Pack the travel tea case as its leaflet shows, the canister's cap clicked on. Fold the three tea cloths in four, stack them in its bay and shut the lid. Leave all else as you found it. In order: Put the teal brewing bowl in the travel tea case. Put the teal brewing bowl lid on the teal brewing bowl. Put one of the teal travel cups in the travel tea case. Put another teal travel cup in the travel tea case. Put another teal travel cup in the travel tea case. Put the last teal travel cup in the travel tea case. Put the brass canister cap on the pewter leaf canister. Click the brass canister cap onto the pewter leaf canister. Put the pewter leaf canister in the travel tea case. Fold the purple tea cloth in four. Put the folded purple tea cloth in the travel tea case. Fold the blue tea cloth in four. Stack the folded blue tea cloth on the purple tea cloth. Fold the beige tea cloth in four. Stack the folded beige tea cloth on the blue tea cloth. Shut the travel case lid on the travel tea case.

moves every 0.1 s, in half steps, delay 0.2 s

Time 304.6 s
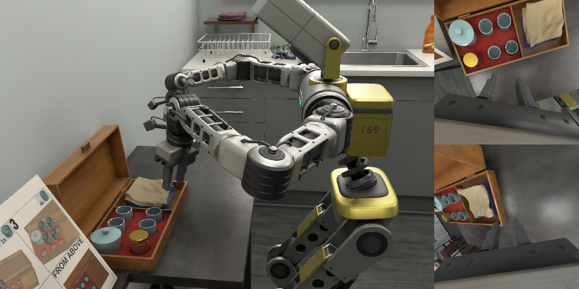C522 R463639582492591459512542590035e522590649 L468628499479597515559500581044e521589432

R565474547522500499500 L436448535506472511500e459476542
R565472545520500499506 L434452533506474511503e460482544
R565474547520502499500 L431452530503478510500e462478548
R563470548520502499506 L431454528503480510503
R563472546520500499500 L429454528501478510500
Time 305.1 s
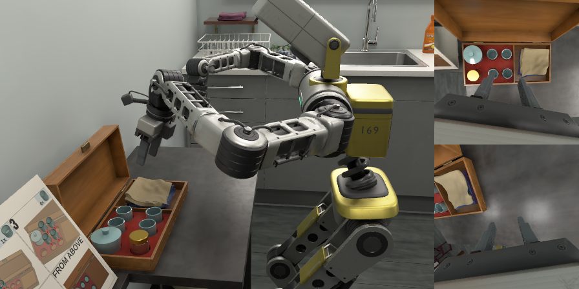C522 R480631595491597477513524596047e533581659 L450614508466593513536500593051e510584443

R561472544520500499506 L429454528501478510500
R558474542520500499500 L433458526503482508500
R554474541518500499500 L436466521503484508500
R541480531512500498500 L444480516501490506500
R527488518508500499500 L449496513501494504503
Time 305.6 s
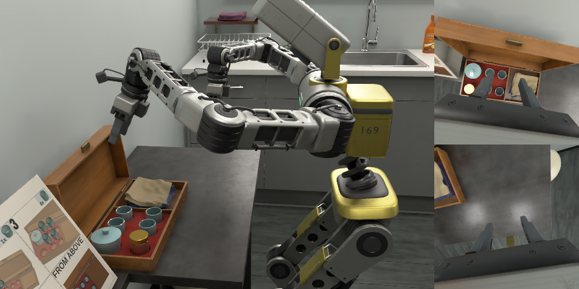C522 R497624607491599496513505599059e545577666 L432602515458590508517500598054e500577458

R511494509 L455506508500498502500
L456508506
L459508508
L463508507
L473506506
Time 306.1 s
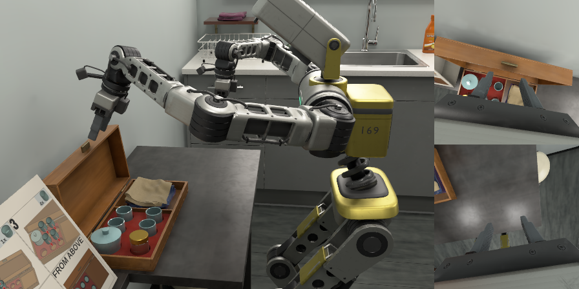C522 R502621611491600501513500599059e549576668 L418602518456589506514500599057e495576472

L482504502
L492502501
hold
hold
hold
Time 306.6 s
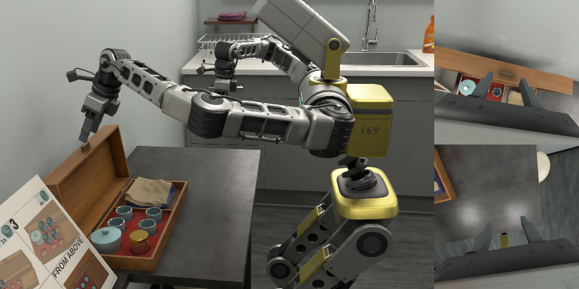C522 R502621611491600501513500599059e549576668 L413603519455589506514500599057e494576476

L496506501
L490514501
L486524502
L484530504500500500497
L488530504
L492524503e500504500
